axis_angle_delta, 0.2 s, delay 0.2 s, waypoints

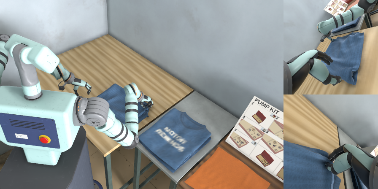R 445 -428 22, 0 0 -100, 43 -90 0, 4, tips 14 34 101, 18 48 102, 4 54 103. L 369 -71 153, 2 -4 -100, -38 92 -5, 48, tips 13 -9 104, 18 -69 105, 3 -70 105. Base. Camera -644 -475 1174, 72 5 -69, 11 -99 5

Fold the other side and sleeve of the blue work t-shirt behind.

right position: -0.1 0.3 0.0; gripper: 0.0; thumb: 0.1 0.9 -0.3; index: -0.1 -0.6 -0.1; middle: 0.0 -0.6 -0.1
left position: 0.0 0.0 -0.1; gripper: 4.8; thumb: 0.0 0.0 0.0; index: 0.0 0.0 0.0; middle: 0.0 0.0 0.0
base: 0.0 0.0 0.0
